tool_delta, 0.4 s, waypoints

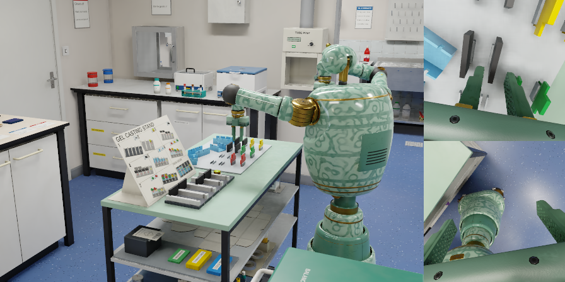R 599 505 2466, 0 100 0, 86 0 50, 110. L 134 659 2331, 0 100 -1, 91 -1 -40, 29. Base. Camera 741, 0 28 96, 100 0 0

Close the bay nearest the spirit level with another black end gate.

R500499500 L507499509500501499500 B500500500
